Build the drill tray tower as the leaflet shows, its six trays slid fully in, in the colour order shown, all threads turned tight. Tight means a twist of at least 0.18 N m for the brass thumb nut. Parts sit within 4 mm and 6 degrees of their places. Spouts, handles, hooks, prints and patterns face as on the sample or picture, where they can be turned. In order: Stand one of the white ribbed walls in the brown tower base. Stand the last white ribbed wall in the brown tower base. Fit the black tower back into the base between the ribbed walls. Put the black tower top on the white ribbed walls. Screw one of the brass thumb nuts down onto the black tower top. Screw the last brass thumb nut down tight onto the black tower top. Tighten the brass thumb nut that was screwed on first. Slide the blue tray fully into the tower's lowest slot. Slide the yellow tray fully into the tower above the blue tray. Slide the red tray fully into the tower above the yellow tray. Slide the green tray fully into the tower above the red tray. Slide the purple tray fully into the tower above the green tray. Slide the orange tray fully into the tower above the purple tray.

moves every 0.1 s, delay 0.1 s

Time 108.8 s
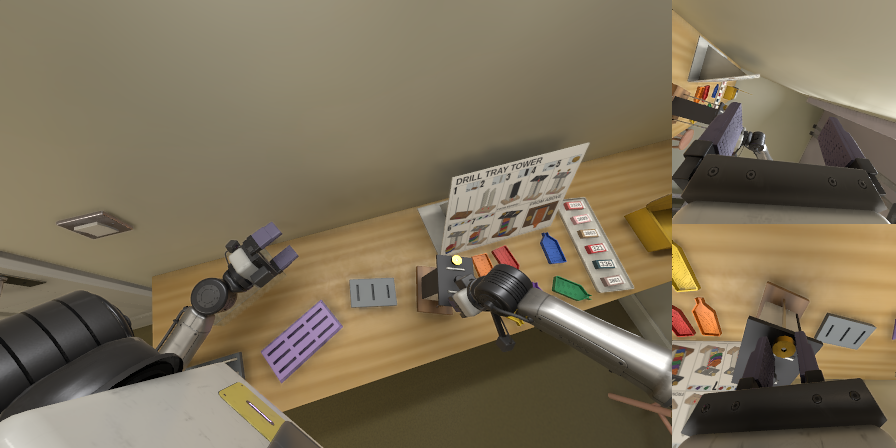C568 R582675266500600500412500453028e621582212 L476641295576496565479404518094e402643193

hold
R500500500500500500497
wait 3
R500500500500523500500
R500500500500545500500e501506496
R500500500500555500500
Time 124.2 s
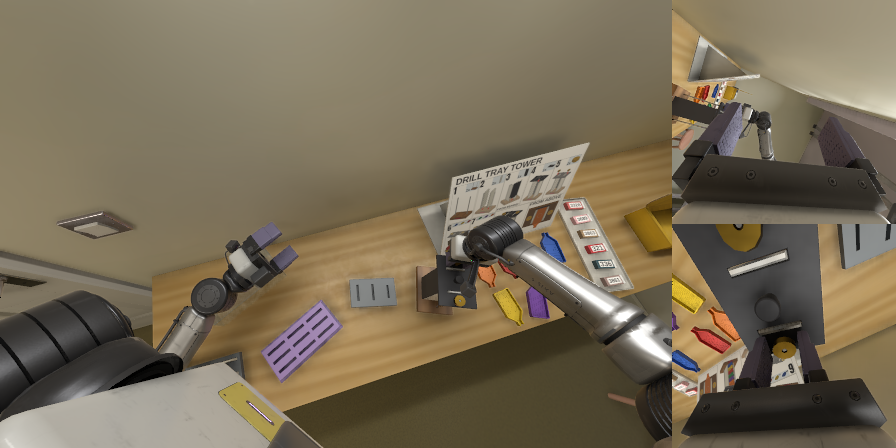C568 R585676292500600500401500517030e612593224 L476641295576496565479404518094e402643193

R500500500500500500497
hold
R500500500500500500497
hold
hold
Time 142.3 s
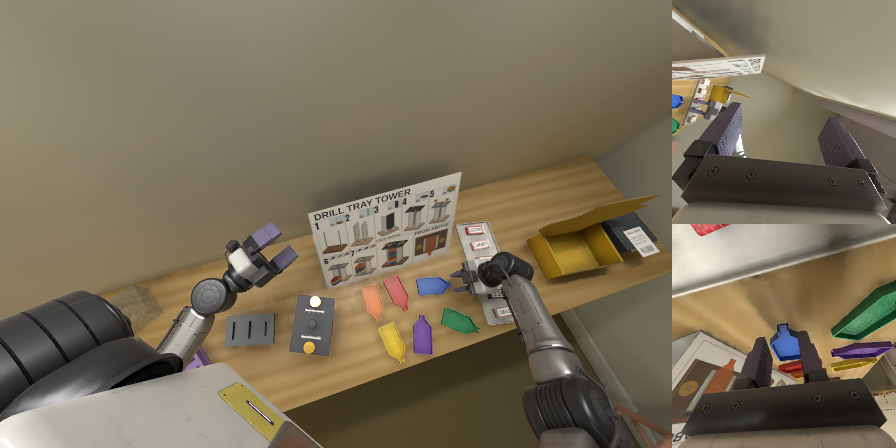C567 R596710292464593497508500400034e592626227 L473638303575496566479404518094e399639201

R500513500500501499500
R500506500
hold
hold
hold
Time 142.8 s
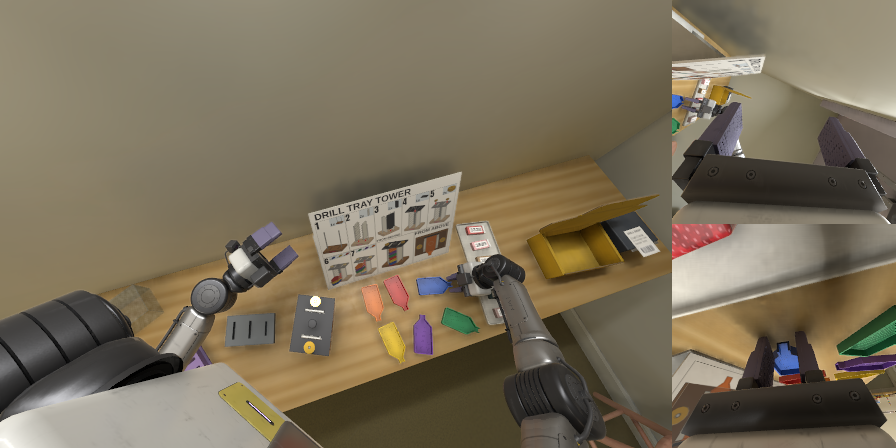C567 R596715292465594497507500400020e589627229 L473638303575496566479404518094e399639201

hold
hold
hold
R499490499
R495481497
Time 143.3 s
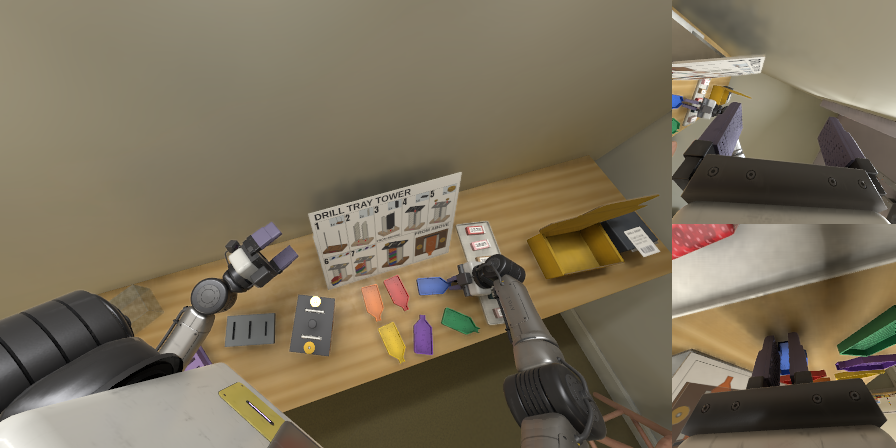C567 R595714292465594497507500400014e591627228 L473638303575496566479404518094e399639201

R483481489500501500500
R467488480500502501500
R457494474500503501500
R455497473500504501500
R455499474500504501500
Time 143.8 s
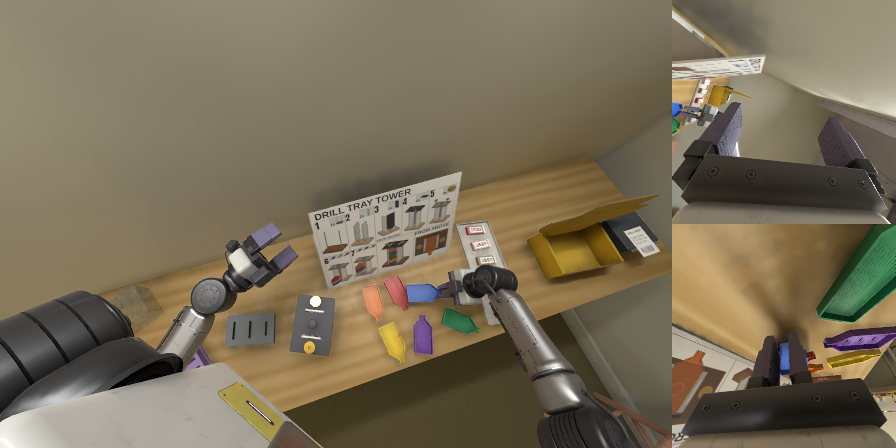C567 R580708282465594499503500400014e600627210 L473638303575496566479404518094e399639201

R455500474500503501500
R455500473500503500500
R455499474500503500500
R456499474500504500500e499506483
R456499474500504501500e497507485
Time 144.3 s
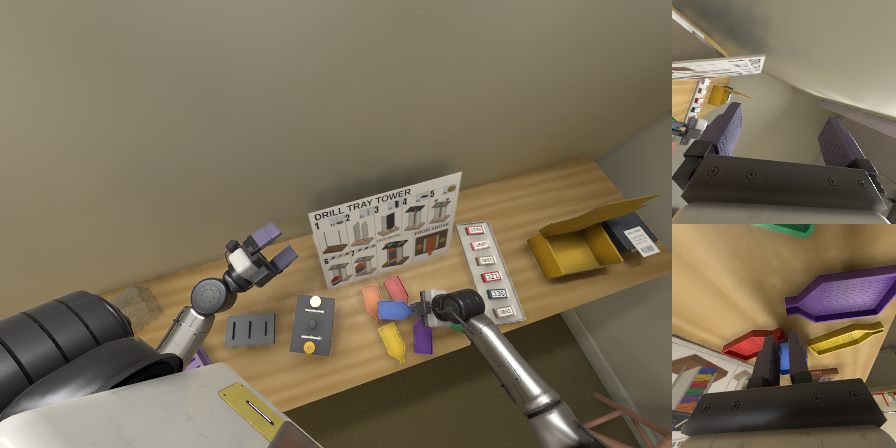C567 R557707269465594501497500400014e601631199 L473638303575496566479404518094e399639201

R456499474500504501500
R456500474500503500500
R457501479500503500500
R459501485
R467502493
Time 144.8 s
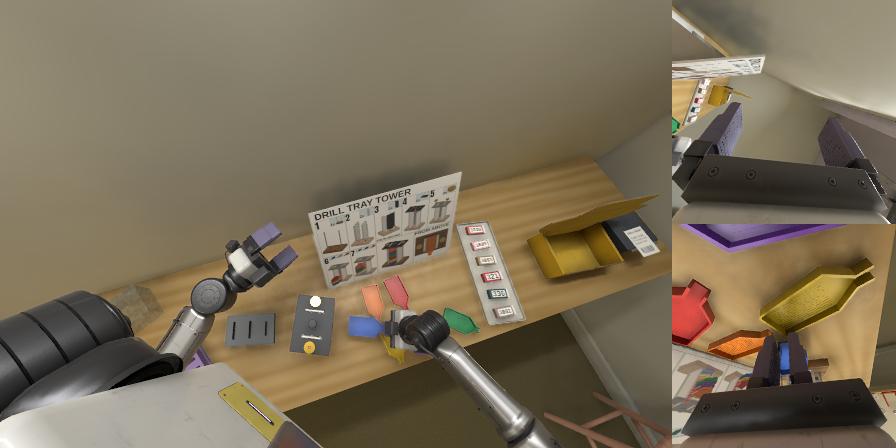C567 R534707257465594503491500400014e596637193 L473638303575496566479404518094e399639201

R476503498
R487502501
R495500501500501500500
hold
hold
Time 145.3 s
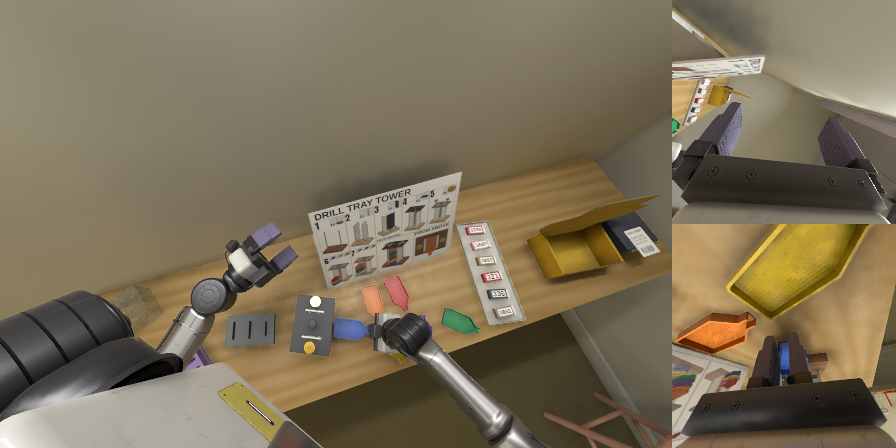C567 R528708256465594504490500401014e592640194 L473638303575496566479404518094e399639201

R494501500500499501500
R487502501e495503506
R481502501
R479500502
R474500502
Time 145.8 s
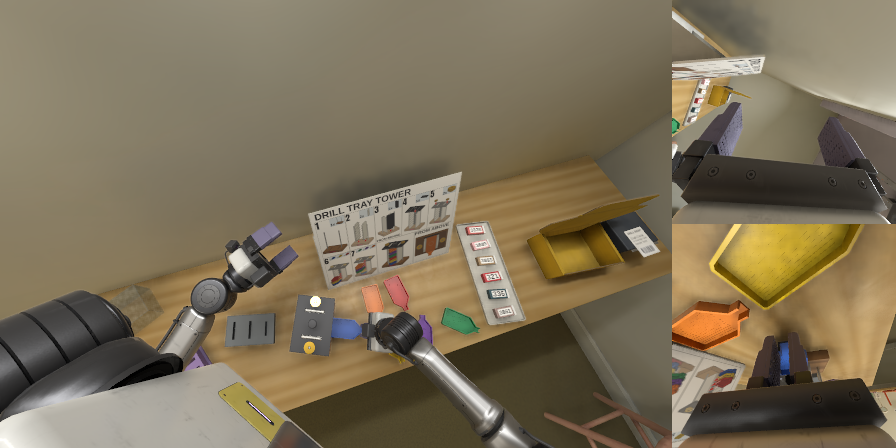C567 R521709257464593503491500400014e589642196 L473638303575496566479404518094e399639201

R470500503
R469501504
R472501503
R480501502
R487500502500500500516e493503507
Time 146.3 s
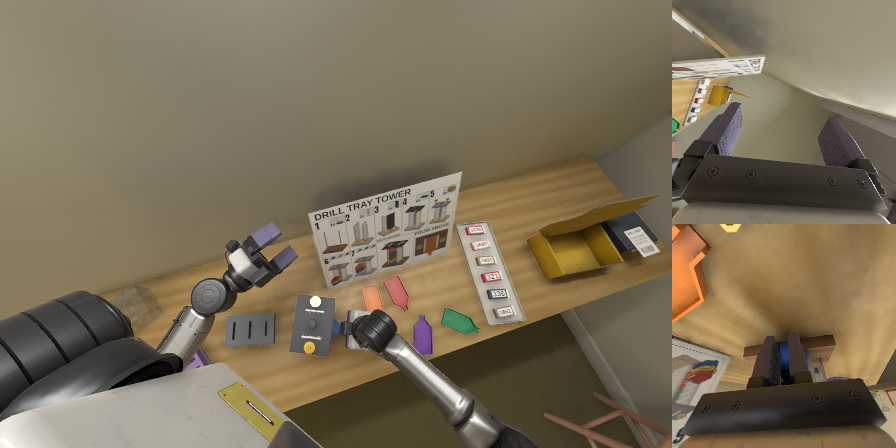C567 R507709258464593503491500400014e579647200 L473638303575496566479404518094e399639201

R494500501
hold
hold
hold
hold
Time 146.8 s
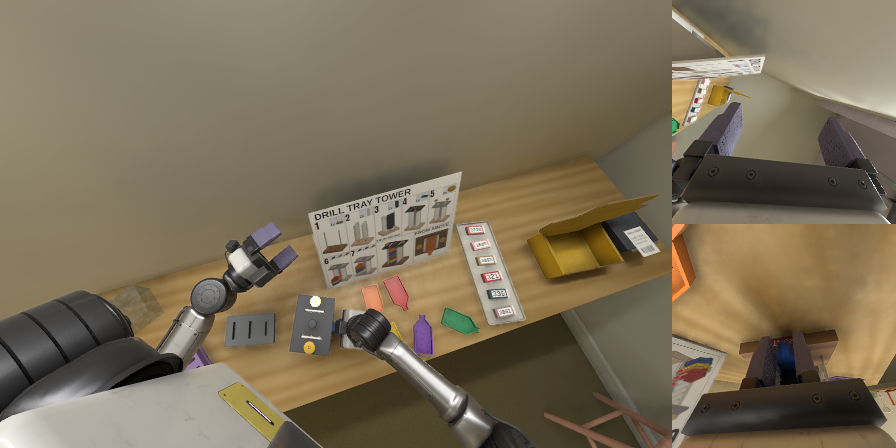C567 R505709258464593503491500400030e579647201 L473638303575496566479404518094e399639201

hold
hold
R511499499
R523498498500499500540
R533497496500493498540
R534497494500484497540
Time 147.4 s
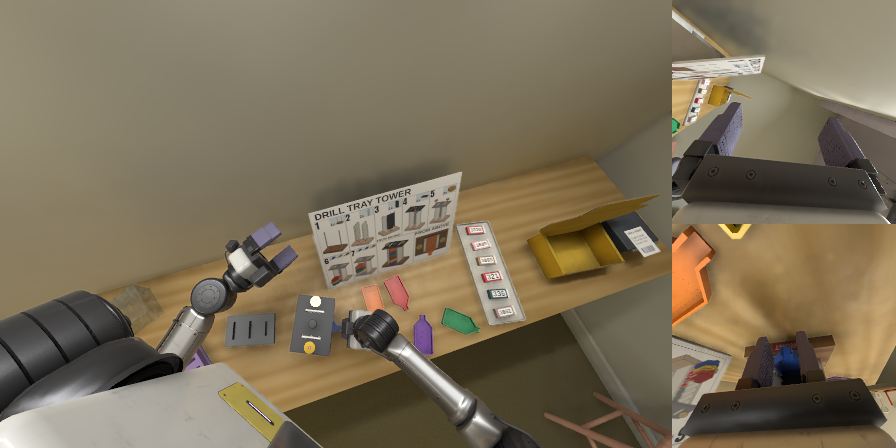C567 R513708257465594502495500400031e584644200 L473638303575496566479404518094e399639201

R529498494501473495540
R524499493501465494500e518481521
R519500494502461493500e514482525
R519500495503460494500
R518500495503460494500
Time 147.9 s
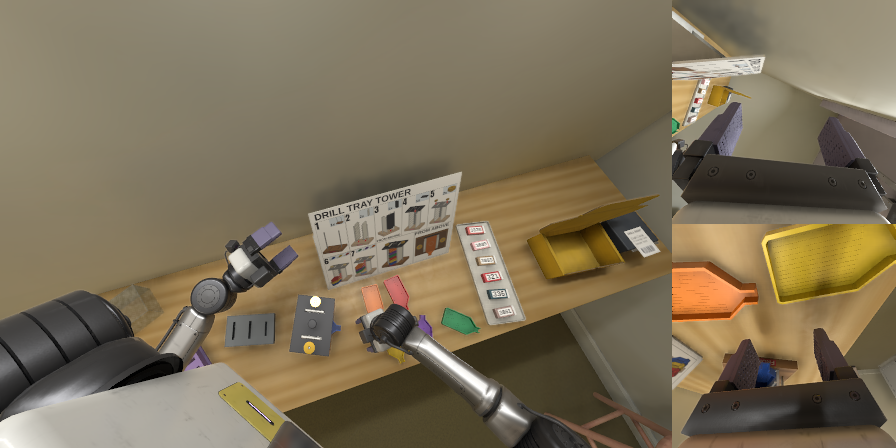C567 R526708254478597488552501415071e593635208 L473638303575496566479404518094e399639201

R519499495504460494500
R518499496505460495500
R519499496506460496500e511482512
R518499496506460497500e512482511
R518499497507460498500e513482508
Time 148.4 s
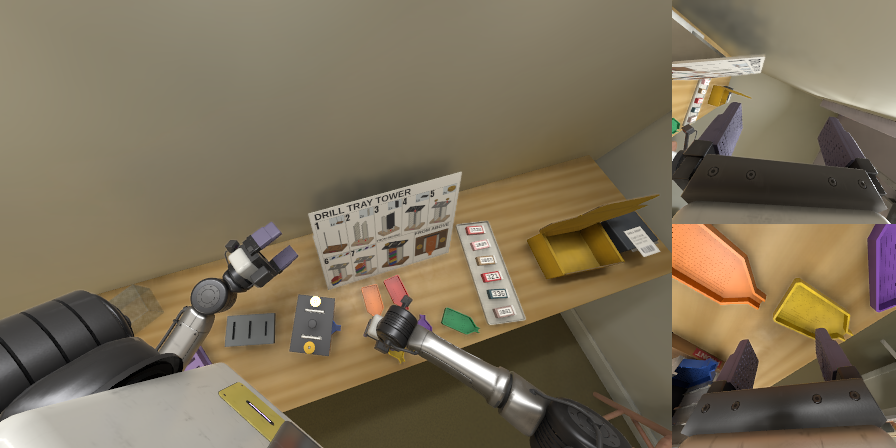C567 R535707252496599488596500471071e598627216 L473638303575496566479404518094e399639201

R517500497507460499500e513483505
R517499497507461500500e513482503
R515500497506466501500e512483501
R512500497504472501500
R506500499502484501500
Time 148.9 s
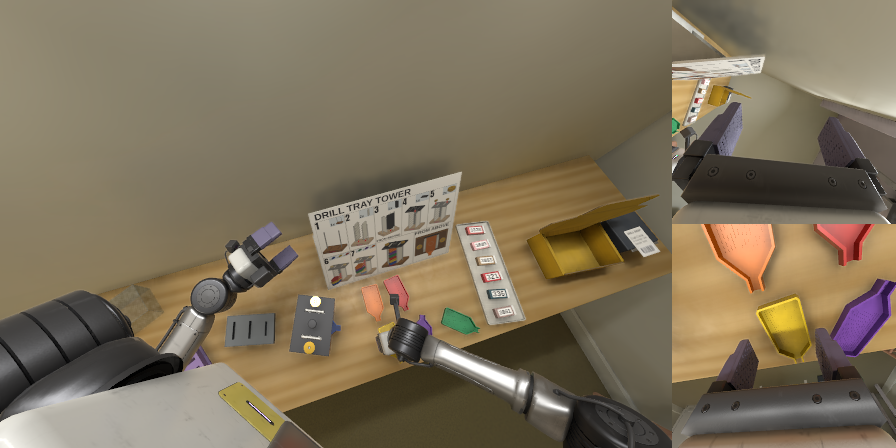C567 R543707251501600499594500534071e604618217 L473638303575496566479404518094e399639201

hold
hold
R500500499500500500500
R500501500
R500509500
R499518500501500500500
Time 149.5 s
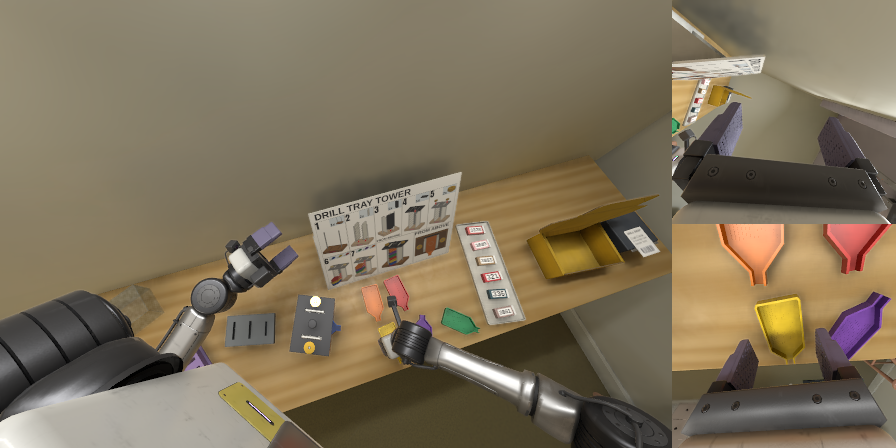C567 R544708251500600500592500539071e604619217 L473638303575496566479404518094e399639201

R499521499
R500519499500500500460
R500512500500500500460
R500506500500500500460
hold
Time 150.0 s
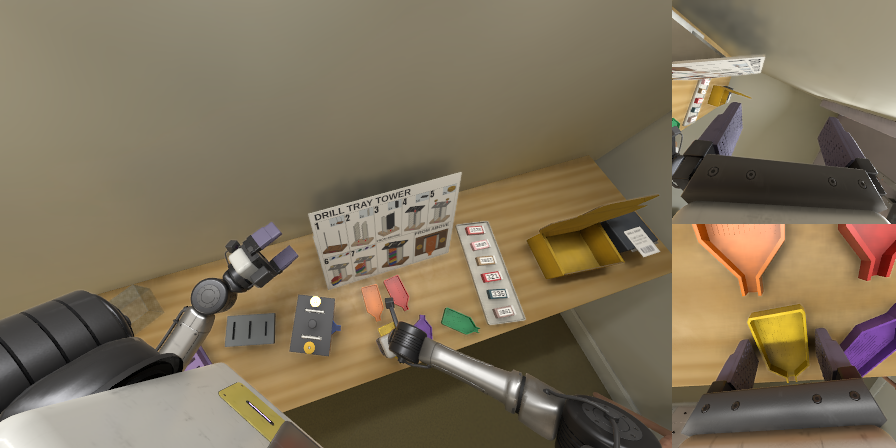C567 R544716251500600500592500539071e601623217 L473638303575496566479404518094e399639201

R500500500500500500460
R500500500500500500460
R500500500500500500490
R500500500500500500490
R500500500500500500490
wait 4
R499489500500497500500
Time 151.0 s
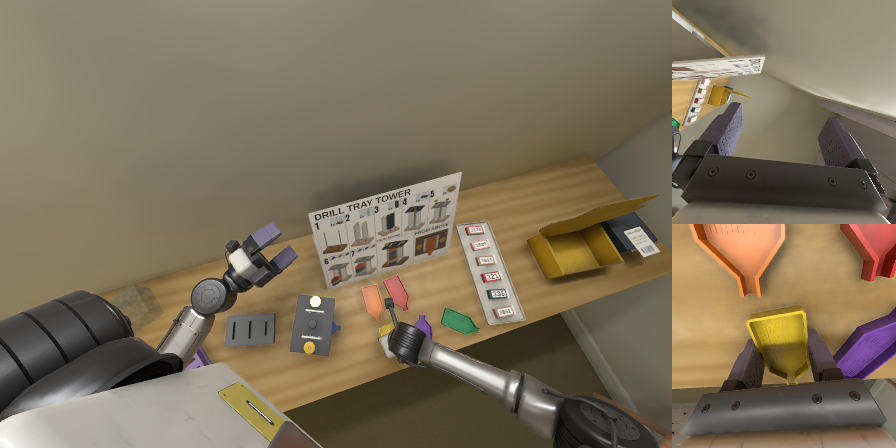C567 R544717250500600500592500539052e601623217 L473638303575496566479404518094e399639201

R497479499500492500500e508487507
R493481497500479500500e505485515
R488490495500466500500e498487521
R484498494500460500500
R485503494500459500500e491500515
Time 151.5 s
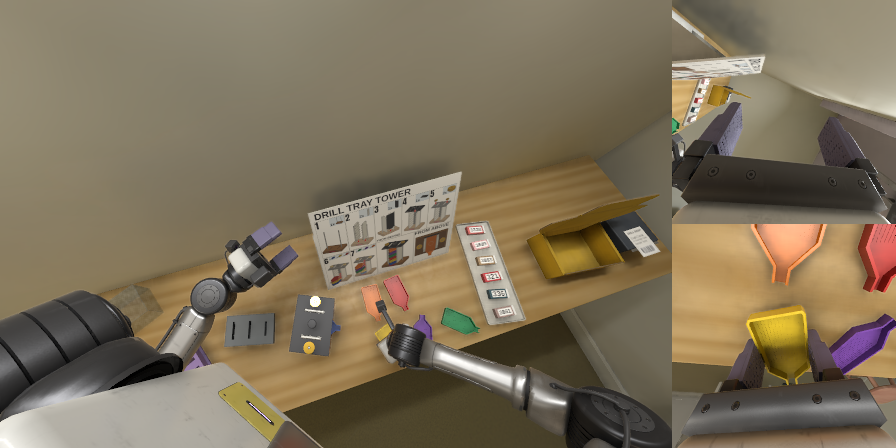C567 R540709249500600501572500569052e602616224 L473637303575496566479404518094e399639201

R486508494499460500500e491510504
R486512493499462500500e489512503
R489514495500470500500e489512501
R493514498501480500519e492512497
R497510498500491500500e496509495
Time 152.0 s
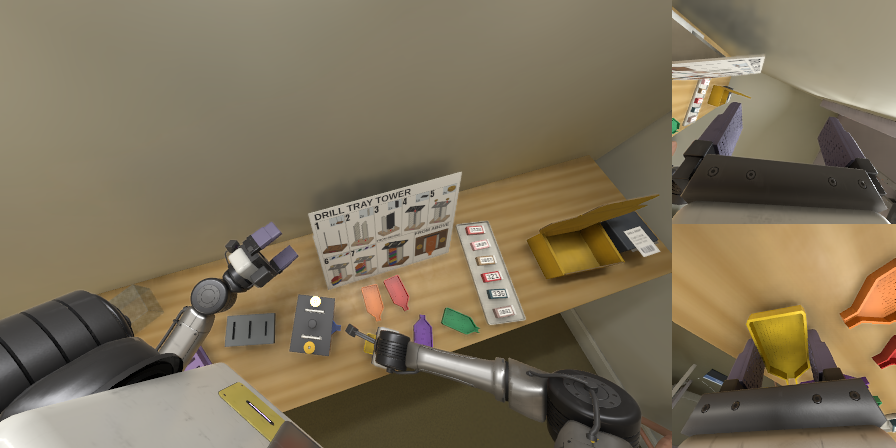C567 R533715246500600500517500598052e597622225 L473638303575496566479404518094e399639201

R499504499500497500500
hold
R500500500
hold
hold
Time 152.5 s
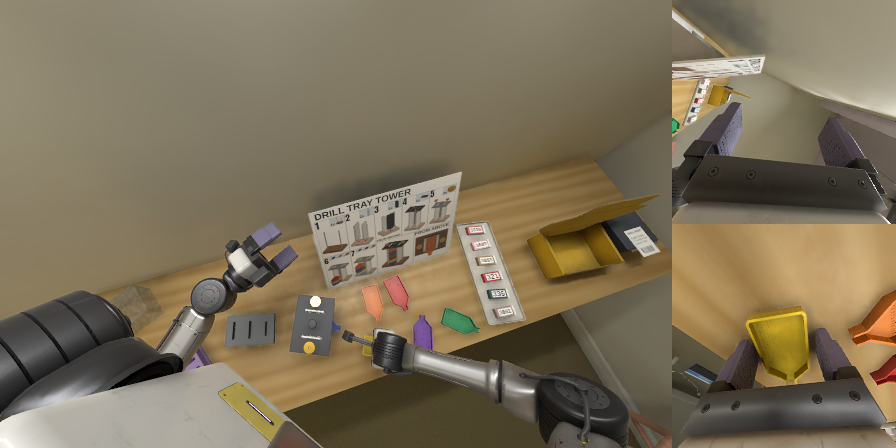C567 R533717246500600500512500599071e596623225 L473638303575496566479404518094e399639201

hold
R501490500500505500462
R503482500500511499500
R506483499499522497500
R507491499498532496500
R508496498498538496500
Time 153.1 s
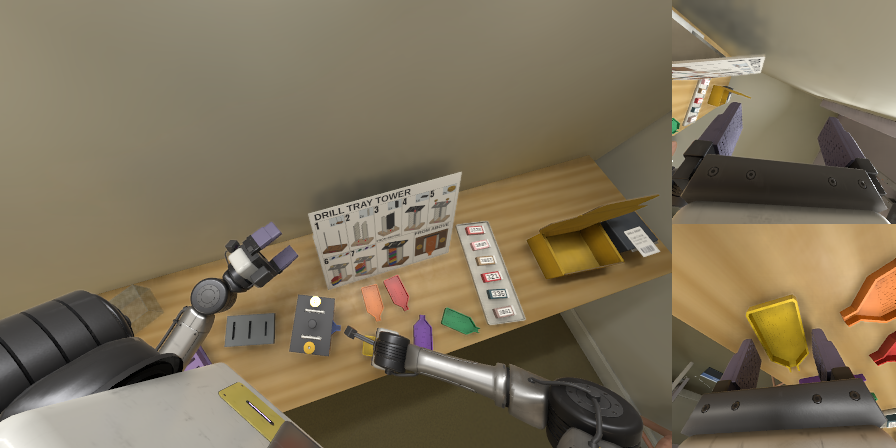C567 R534711246502600499534500594055e599623220 L473638303575496566479404518094e399639201

R509497498498539496500e502508483
R509497497497539497500
R508498498496539497500
R508498498496540497500
R508498498496540498500
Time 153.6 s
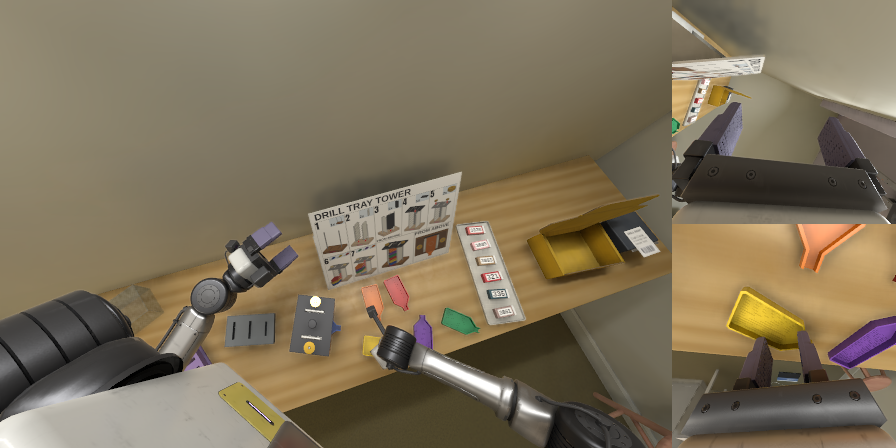C567 R539710244505599490587500549033e600628211 L473638303575496566479404518094e399639201

R507498497496539499500
R507498497496539499500e502504484
R507497498495539500500
R507497499495540501500
R507498499496540502500
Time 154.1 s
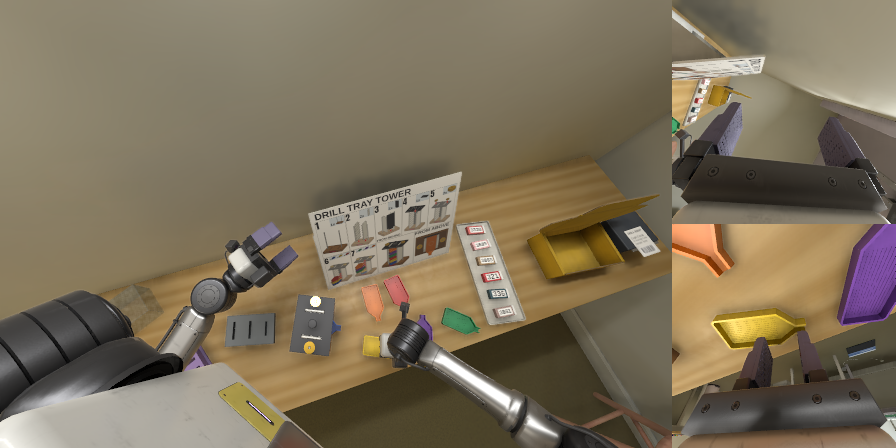C567 R543708243496598481598500480033e601630201 L473638303575496566479404518094e399639201

R506498498496539502500
R506498499496539502500
R506498500497539503500e503500478
R506498500497540504500
R506497500498539504500
